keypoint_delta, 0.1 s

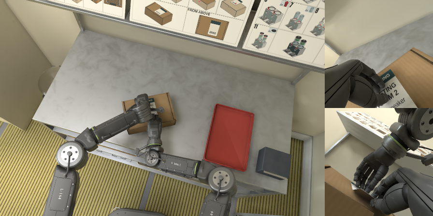R -31 1019 380, -7 60 79, 2 -80 61, 0, tips 13 33 104, 19 41 104, 4 44 105, -10 44 102, -23 41 92. L -48 1020 443, 13 99 4, 23 1 -97, 10, tips 13 -28 105, 18 -51 105, 4 -49 104, -11 -51 102, -23 -53 92. Base. Camera 1829, 2 92 39, 100 -2 0

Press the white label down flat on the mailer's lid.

R500495500500501500500494505t502515494i498492496m500497499r500497499 L500505500502499495500500503t500500500i500500500m499496503r500500500 B500500500
